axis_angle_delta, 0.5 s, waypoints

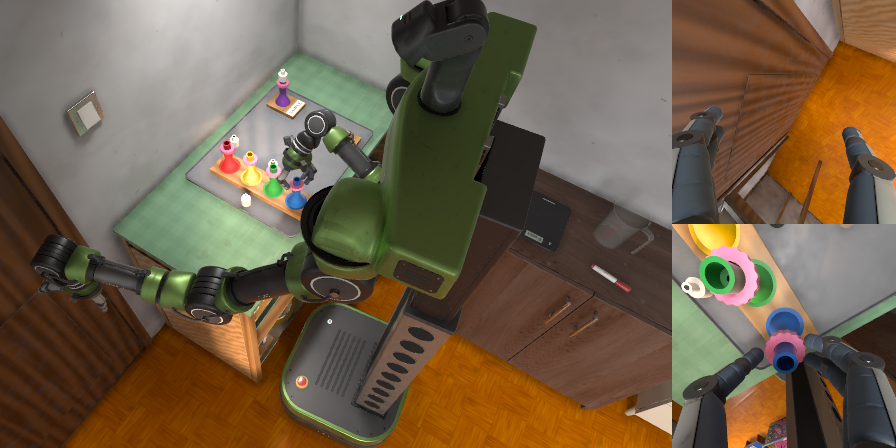R 373 -239 129, 0 0 -100, -58 -81 0, 44, tips 0 -31 146, 12 30 147, -12 30 147. L 707 354 145, 47 10 -88, -86 -18 -48, 126, tips 0 75 145, 12 -74 147, -12 -74 147. Base. Camera 4 596 1325, 14 -53 -84, -92 -39 9

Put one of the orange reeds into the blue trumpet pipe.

right position: -0.4 -1.8 4.5; gripper: 5.6; thumb: 0.0 -0.6 0.0; index: 0.0 0.6 0.0; middle: 0.0 0.6 0.0
left position: 0.0 0.0 0.0; rotation: -0.05 0.48 -0.88 0.5
base: 0.0 0.0 0.0
